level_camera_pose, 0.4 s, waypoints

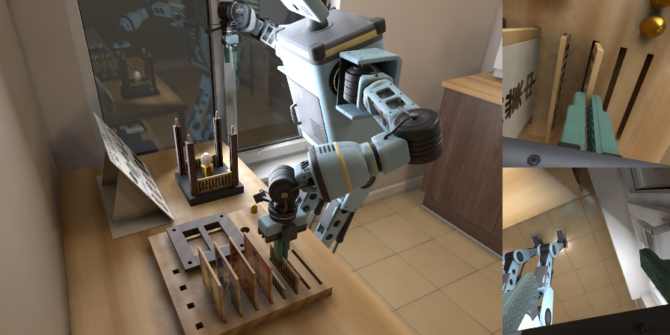R -93 412 1637, 0 100 0, -31 0 95, 110. L 69 668 734, 0 100 -1, 90 0 44, 5. Base. Camera 757, -1 49 87, 100 1 0
R477603659500600500469500595110 L517667433500600499590500544005 B500500500

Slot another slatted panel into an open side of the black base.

L512647440500600499590500544000 B500499500
